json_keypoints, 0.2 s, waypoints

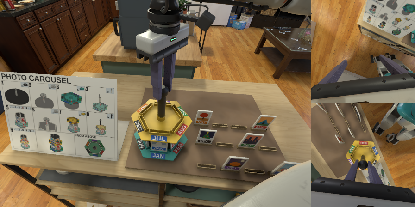R 441 -203 1072, 0 0 -100, -38 92 0, 35. L 402 362 1176, 0 0 -100, 0 -100 0, 128. Base. Head -26 44. Camera 143 -36 1350, 65 -32 -69, -44 -90 0
{"right": {"points": [441.7, -203.0, 1192.2, 451.6, -228.5, 1072.2, 430.6, -177.7, 1072.3]}, "left": {"points": [402.0, 362.3, 1295.7, 402.1, 288.4, 1175.6, 402.1, 436.4, 1175.7]}, "base": [0.0, 0.0, 0.000], "head": [-0.454, 0.767]}

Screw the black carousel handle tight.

{"right": {"points": [443.1, -202.9, 1192.3, 439.7, -225.6, 1072.3, 445.3, -180.0, 1072.3]}, "left": {"points": [402.6, 362.4, 1295.4, 402.6, 288.4, 1175.4, 402.6, 436.4, 1175.4]}, "base": [-0.1, 0.0, 0.000]}
